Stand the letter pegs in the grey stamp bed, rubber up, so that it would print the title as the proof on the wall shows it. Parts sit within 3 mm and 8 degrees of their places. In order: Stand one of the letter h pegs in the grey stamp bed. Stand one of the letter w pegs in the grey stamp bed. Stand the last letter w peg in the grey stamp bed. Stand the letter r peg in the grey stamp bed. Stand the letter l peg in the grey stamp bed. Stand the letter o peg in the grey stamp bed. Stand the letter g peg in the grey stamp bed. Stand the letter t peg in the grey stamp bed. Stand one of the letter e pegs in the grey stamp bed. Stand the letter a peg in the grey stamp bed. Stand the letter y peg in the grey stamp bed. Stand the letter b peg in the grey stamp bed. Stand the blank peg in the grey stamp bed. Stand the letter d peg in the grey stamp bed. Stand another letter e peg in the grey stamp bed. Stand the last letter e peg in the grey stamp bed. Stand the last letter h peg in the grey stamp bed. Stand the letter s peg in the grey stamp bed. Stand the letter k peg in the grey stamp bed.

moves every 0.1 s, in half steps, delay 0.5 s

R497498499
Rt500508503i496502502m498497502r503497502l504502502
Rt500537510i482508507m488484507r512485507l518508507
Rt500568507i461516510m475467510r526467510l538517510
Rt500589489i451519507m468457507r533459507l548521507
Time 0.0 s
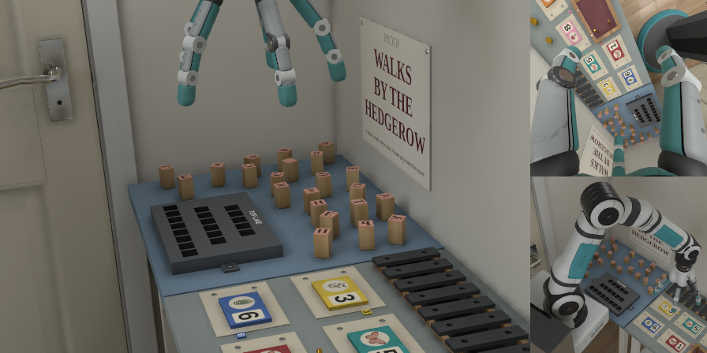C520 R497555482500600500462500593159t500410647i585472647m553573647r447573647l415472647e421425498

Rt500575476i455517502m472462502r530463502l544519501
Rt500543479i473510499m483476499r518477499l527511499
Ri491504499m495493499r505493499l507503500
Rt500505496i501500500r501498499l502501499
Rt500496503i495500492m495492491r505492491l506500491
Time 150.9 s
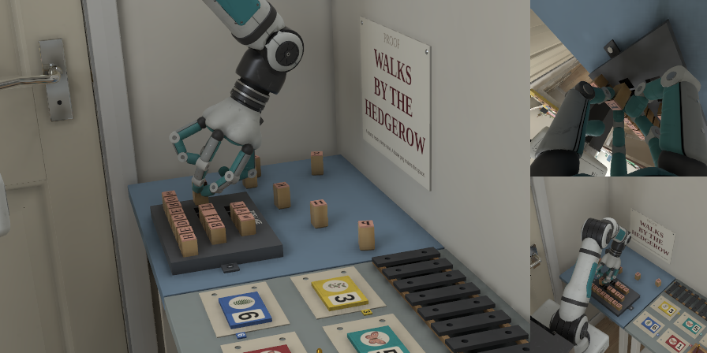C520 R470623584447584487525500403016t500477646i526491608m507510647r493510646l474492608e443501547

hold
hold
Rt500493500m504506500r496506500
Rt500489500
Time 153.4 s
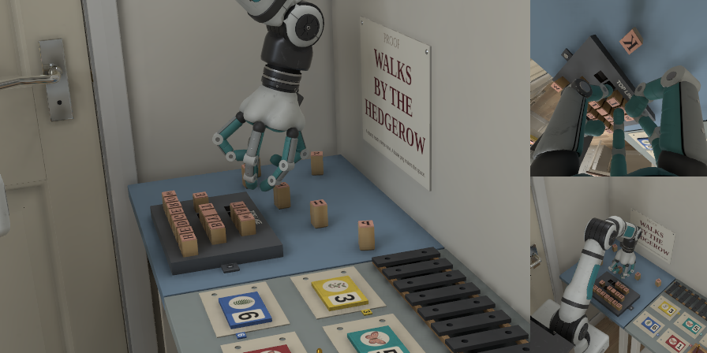C520 R496619576475597494524500403028t500472647i526491608m511515647r489515647l474492608e443495539

hold
hold
R499508498
R500518500503498501500
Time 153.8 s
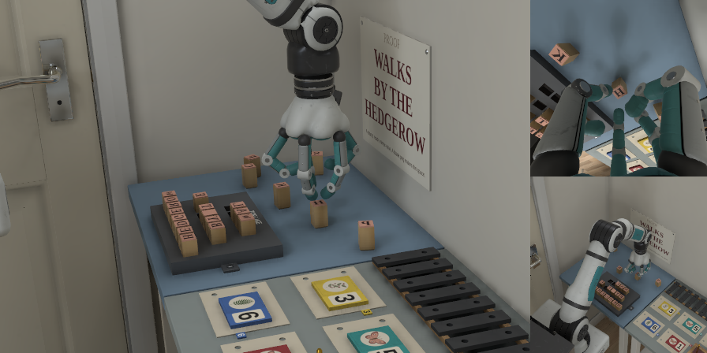C520 R516622571498600499524500403028t500472647i526491608m511515647r489515647l474492608e446496535

R498524501
R499526498
R498524497
R498518497
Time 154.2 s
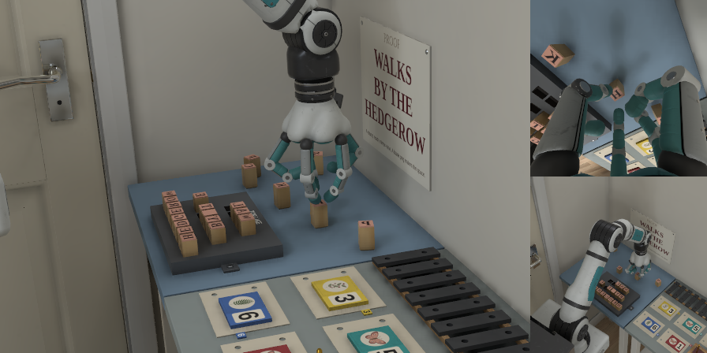C520 R516623571500600499524499403028t500472647i526491608m511515647r489515647l474492608e446496535

hold
R499500498
hold
hold
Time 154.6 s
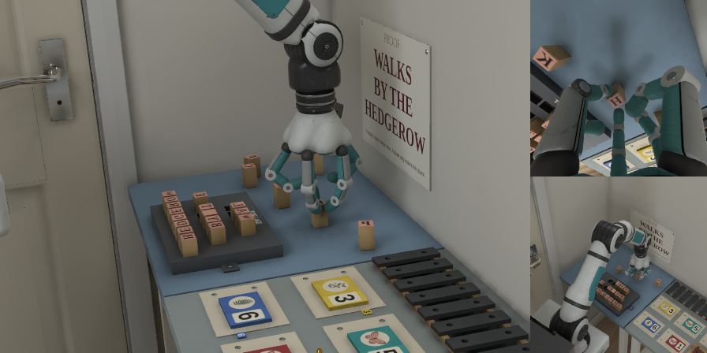C520 R517628571500600500524500403028t500472647i526491608m511515647r489515647l474492608e448498536

Rt500506500m496495500r503495500
hold
hold
Rt500503500m498497499r502497499
Rt500504499m498496498r503496498
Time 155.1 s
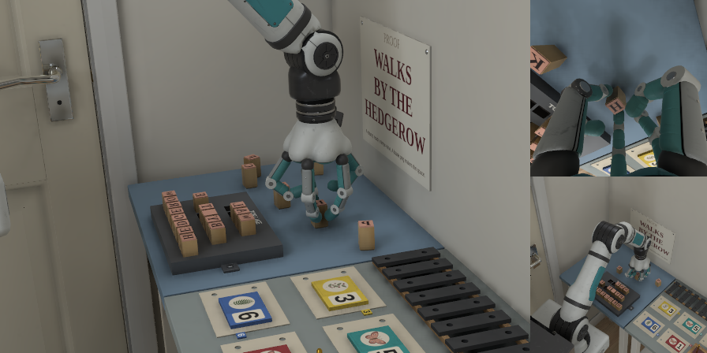C520 R516631571500600500524500403028t500472647i526491608m511515647r489515647l474492608e449500536

Rt500505498m498494497r504494497
Rt500506498m497493496r504493497
Rt500508497m497493495r504493496
Rt500509496m496493495r504493496
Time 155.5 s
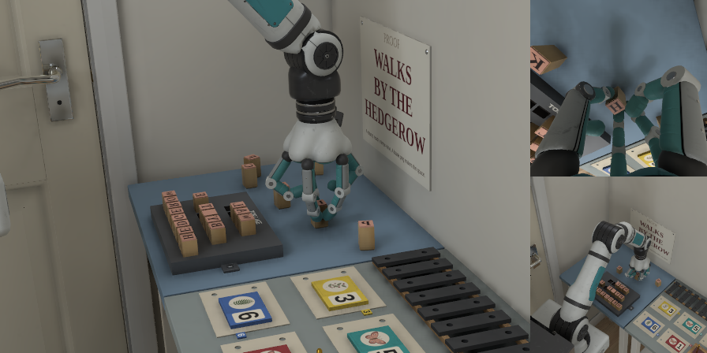C520 R516631571500600500524500403019t500476647i526491608m508512648r492512648l474492608e449500536

Rt500510495r503493495
hold
hold
R499486498
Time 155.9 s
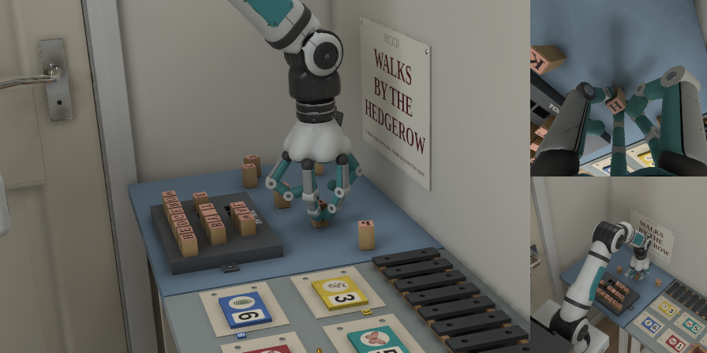C520 R516631571500600500524500403017t500476647i526491608m508510647r493510647l474492608e449500536

R497470499
R490448499500492500500
R479432501500480500500
R455428506499456498500
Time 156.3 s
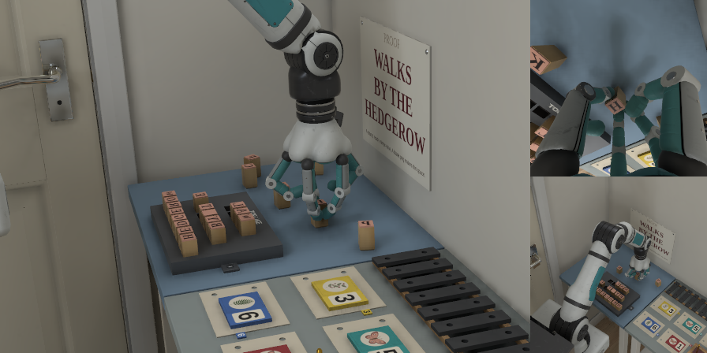C520 R516631571500600500524500403016t500476647i526491608m507510646r493510646l474492608e449500536

R429438509500430500500
R415460513500414500500
R409484514500408500500
R406496514498406501500
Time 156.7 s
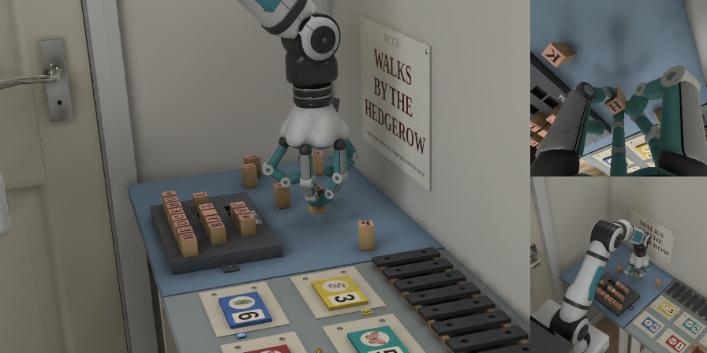C520 R516625571500600500527500404016t500476647i526491608m507510646r493510646l474492608e446496535

R408500513498404501500
R410506513498406501500
R415512513499414503500
R436520510501436502500
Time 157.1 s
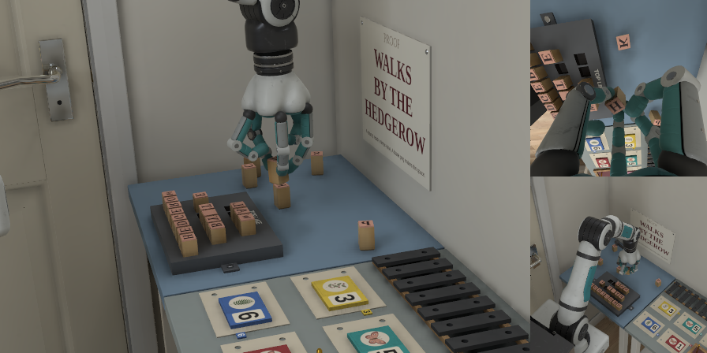C520 R499612574501600500574499433016t500476647i526491608m507510646r493510646l474492608e434485533

R460526503501458502500
R481522499500480500500
R495512499500494500500
hold
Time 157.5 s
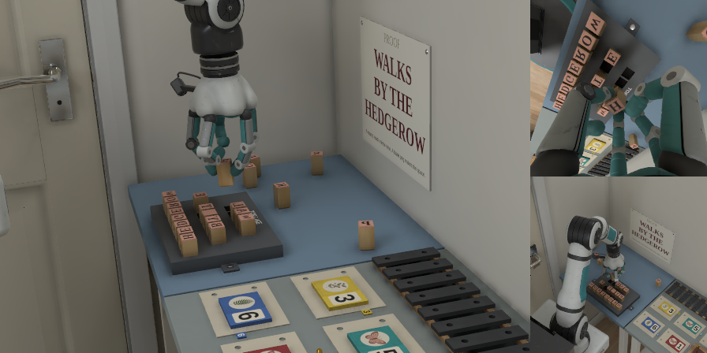C520 R479613577501600499600499498016t500476647i526491608m507510646r493510646l474492608e423479533

hold
R499498498
hold
R499500498
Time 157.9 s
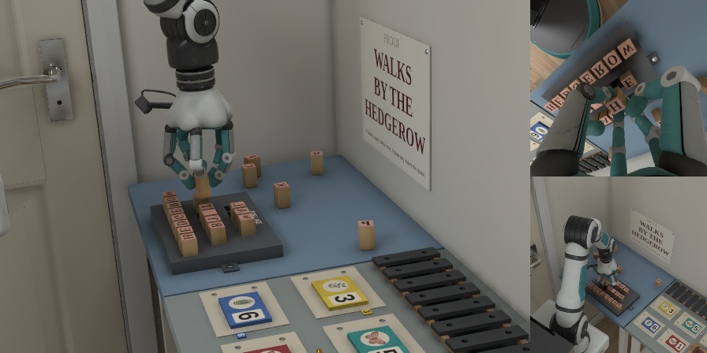C520 R472618579501600499597499525016t500476647i526491608m507510646r493510646l474492608e421478534

R499504498499502505500
R502510499499502510500
R502518499499502510500
R501524497
R498526497
R498524497
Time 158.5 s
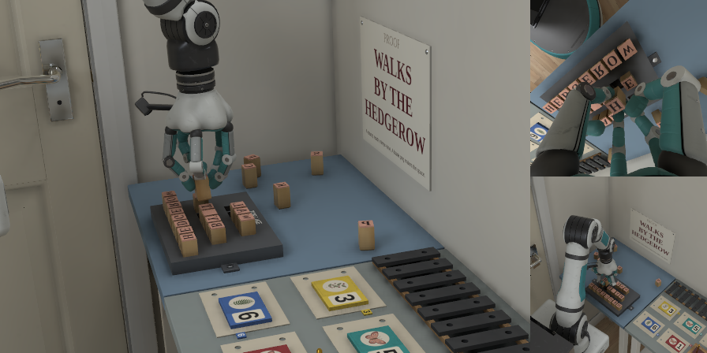C520 R472619579500600499597500525016t500476647i526491608m507510646r493510646l474492608e421479535

R499520498
R499518498
R499514498
R499510498
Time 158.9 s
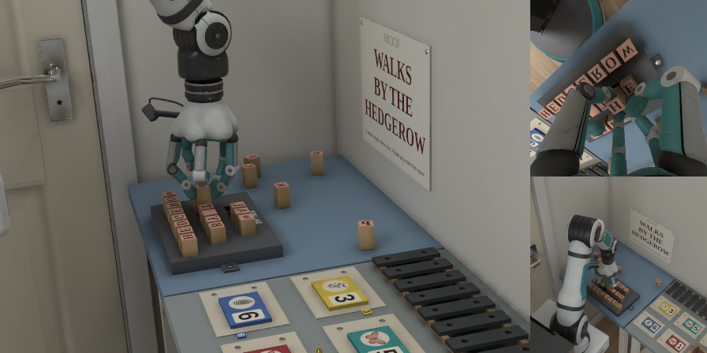C520 R472624579494600498597506524016t500476647i526491608m507510646r493510646l474492608e426482537

hold
R499500498
R499498498501500502500
hold
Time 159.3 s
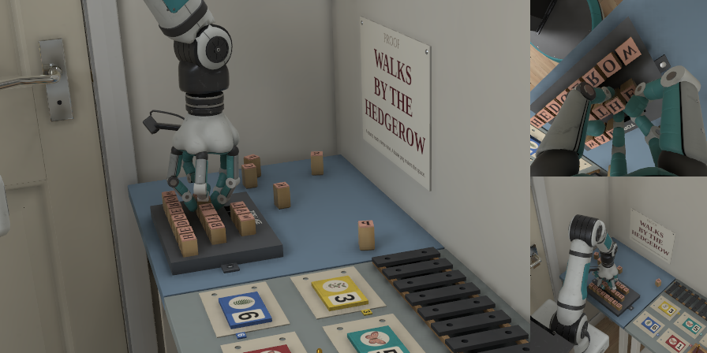C520 R472628579494600498597506524016t500476647i526491608m507510646r493510646l474492608e428484540

hold
Rt500492500m504506500r496506500
Rt500487499
Rt500487498m505506500r495506500
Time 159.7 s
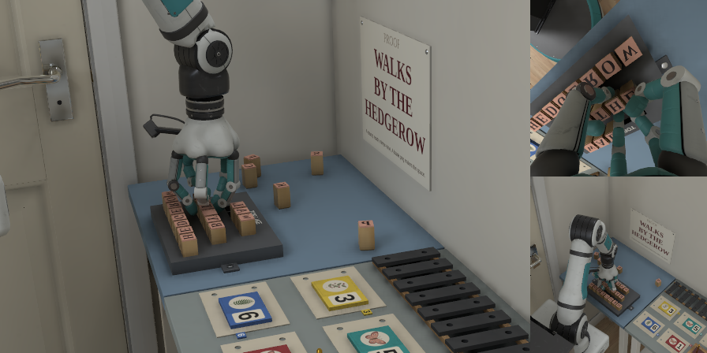C520 R472630579494600498597506524016t500476647i526491608m507510646r493510646l474492608e429485540

Rt500495500m503504500r497504500
Rt500501501m501501500r499501500
Rt500507502m499499501r501499501
Rt500511502
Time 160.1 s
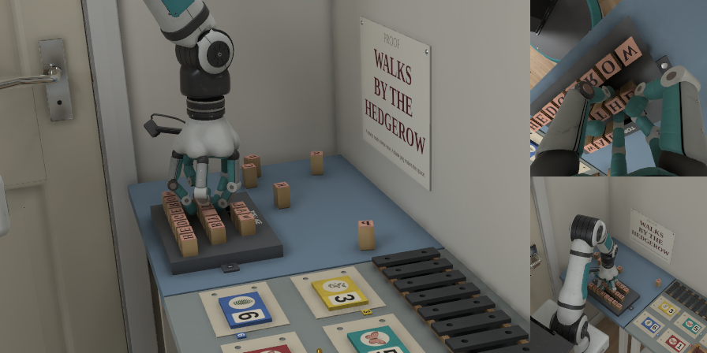C520 R472630579494600499597506524022t500473647i526491608m508512645r492512646l474492608e429485540

Rt500512501m499499500r501499500
Rt500502500
Rt500495499
Rt500490497
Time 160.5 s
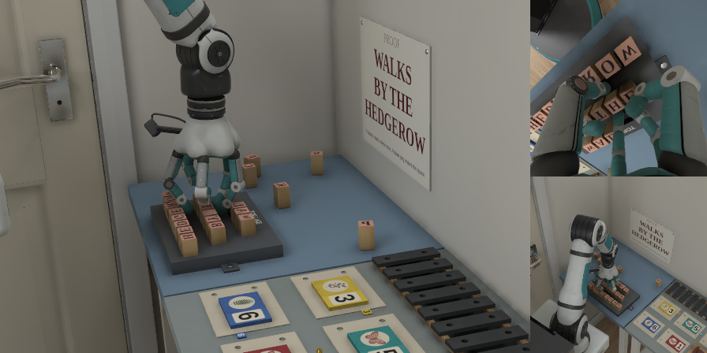C520 R472629579494600499597507524033t500467646i526491608m512516646r488516646l474492608e429485540

Rt500494499
R498496497t500499500
R498488497t500503501m500500501
R499476498
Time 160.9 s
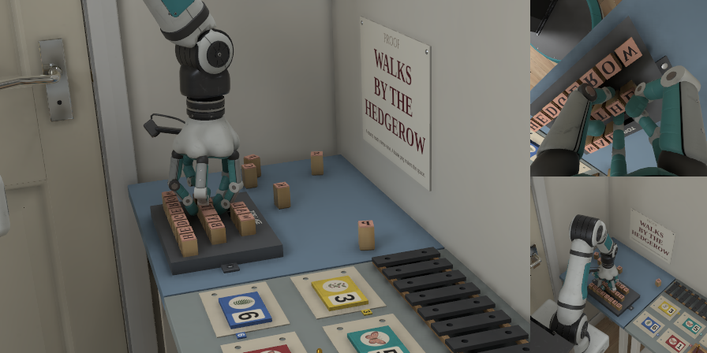C520 R472630579494600498597507524024t500477648i526491608m511515646r489515646l474492608e429485540

R499462498t500501500
R503456501500502500500
R518470519499504498500
R538488540499506498500
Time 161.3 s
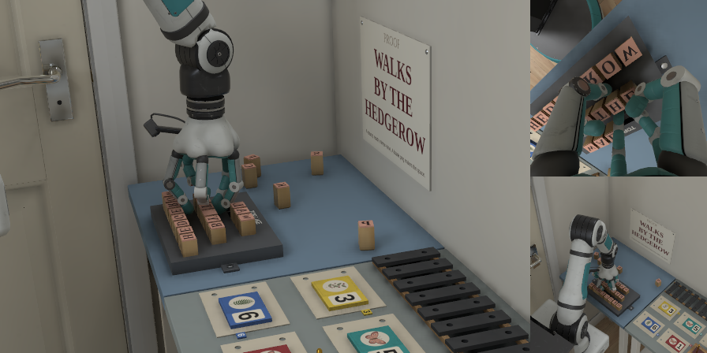C520 R472629579494600499597507524029t500470646i526491608m511515646r489515646l474492608e429485540

R560498567501510497500
R577498584501514497500
R582498591501516497500
R583498593502516496500
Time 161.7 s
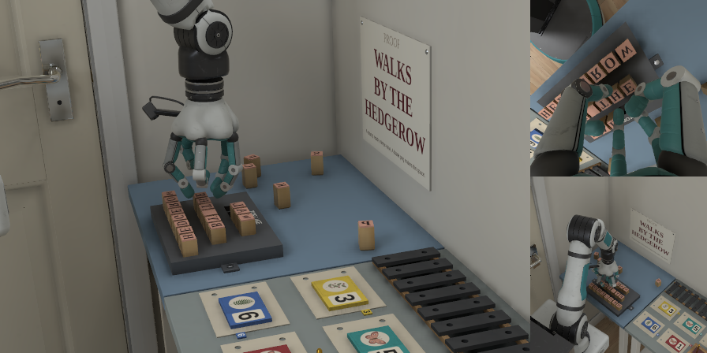C520 R473622580494600499597506523028t500472647i526491608m511515647r489515646l474492608e426482537

R585498594501514495500
R584498592501514495500
R574498582502514496500
R565498571502512496500
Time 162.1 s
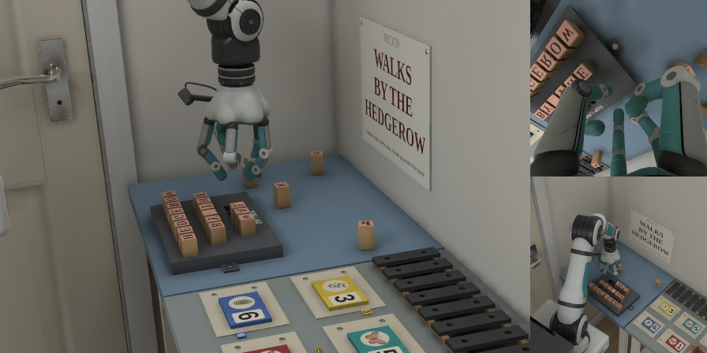C520 R487621596495600498599505515028t500472647i526491608m511515647r489515646l474492608e432489544

R558498563502510496500
R551502556502510496500
R545506548502508496500
R527506530501504497500
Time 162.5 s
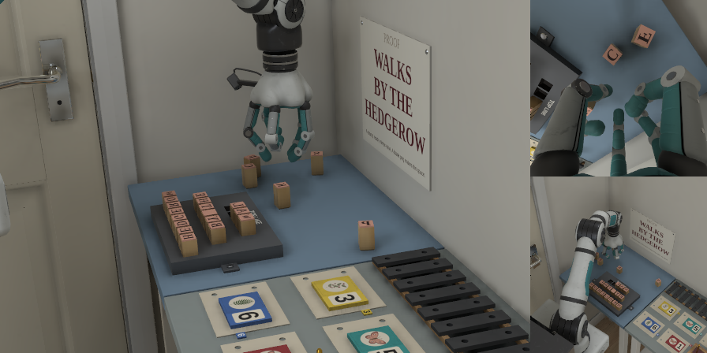C520 R506621616498600499600502503028t500472647i526491608m511515647r489515646l474492608e441505555

R509502511
hold
hold
R501498497
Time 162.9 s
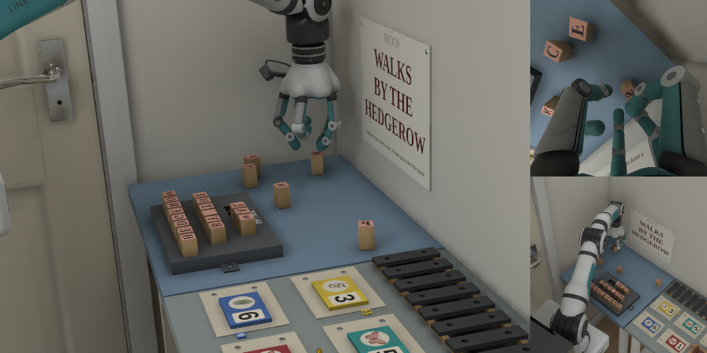C520 R518622630499600500600501495028t500472647i526491608m511515647r489515646l474492608e447525562

hold
hold
R496506498502500499500
R496514498
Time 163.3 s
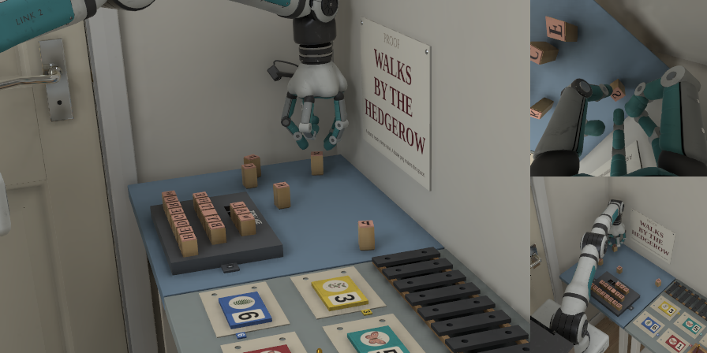C520 R520623633500600499600500494028t500472647i526491608m511515647r489515646l474492608e449534565

R496522498
R499526498
R499524498
R498516497
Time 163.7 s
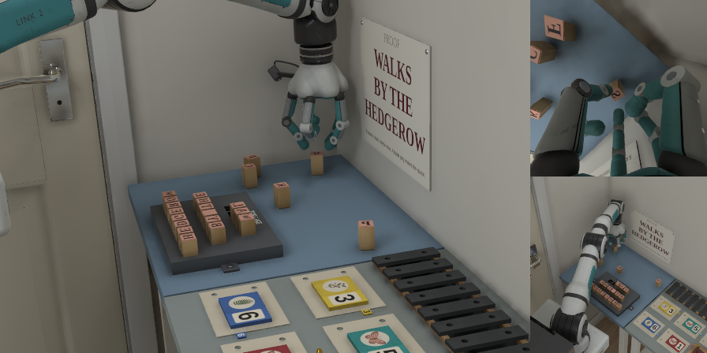C520 R521623633500600500600500494028t500472647i526491608m511515647r489515646l474492608e449534565

hold
R498500497
hold
hold
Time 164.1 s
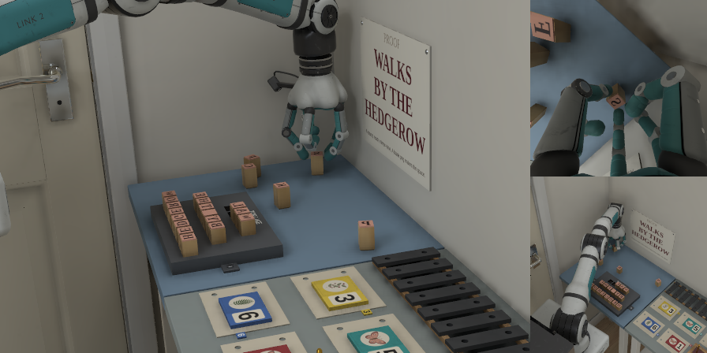C520 R520629633500600500600500494028t500472647i526491608m511515647r489515646l474492608e449536565

Rt500506500m497495500r504494500
hold
Rr503496500
Rt500503500m498497499r502498500
Rt500505499m497496498r502497499
Rt500506498m496495497r502495499
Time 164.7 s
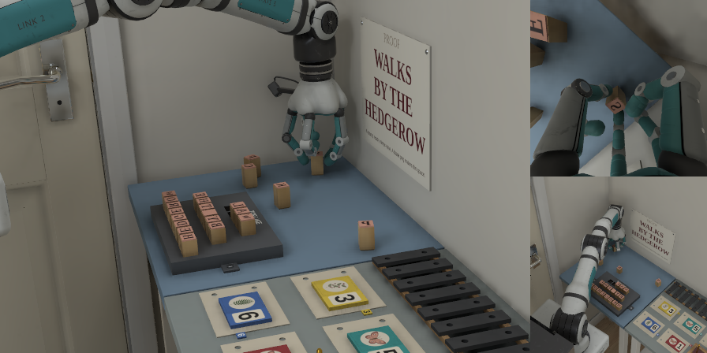C520 R520631633500600500600500494028t500472647i526491608m511515647r489515646l474492608e450538565

Rt500507497m495494496r502494498
Rt500508496m495493496r503493497
Rm496492495r503493495
Rt500509495m496491495r502494496
hold
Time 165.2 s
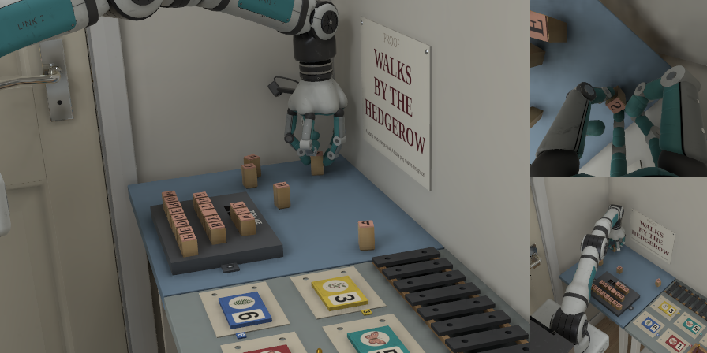C520 R520631633500600500600500494018t500476648i526491608m508511647r493511647l474492608e450538565

hold
R498482497
R497464495500498500500
R483444480500480500500
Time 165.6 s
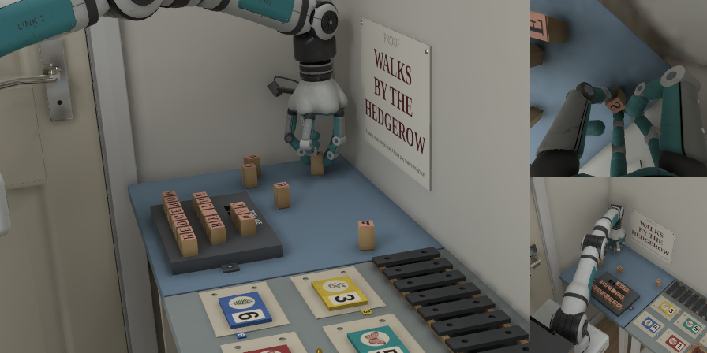C520 R520631633500600500600500494016t500477647i526491608m507510647r493510647l474492608e450538565

R470436462500460500500
R457452446502444499500
R447480438501432502500
R444492433498426501500
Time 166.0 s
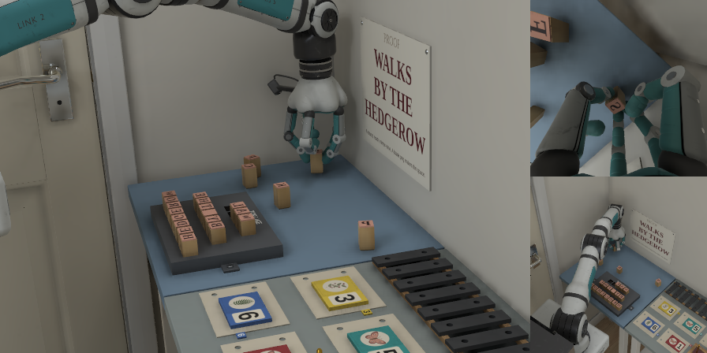C520 R520629633500600500600500494016t500477647i526491608m507510647r492510647l474492608e449537565

R438496425498416501500
R430498416500406500500
R427498411500402500500
R427498411498402501500
